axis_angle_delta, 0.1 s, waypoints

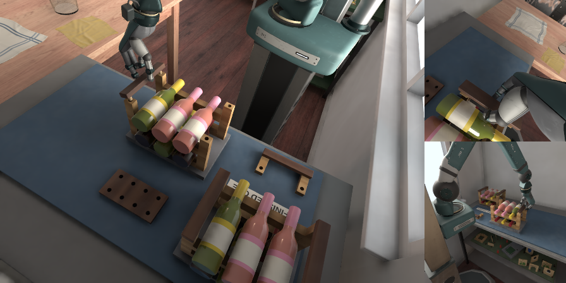R 494 -181 996, 12 52 -85, 15 -85 -50, 17, tips 15 24 124, 15 70 125, 7 43 73. Base. Camera 815 226 1427, -53 -27 -81, -61 78 13

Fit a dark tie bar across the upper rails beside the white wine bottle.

position: 0.0 -0.3 0.8; rotation: -0.89 0.41 -0.20 0.2; gripper: 1.7; thumb: 0.0 0.2 0.0; index: 0.0 -0.2 0.0; middle: 0.0 0.0 0.1
base: 0.0 0.0 0.0
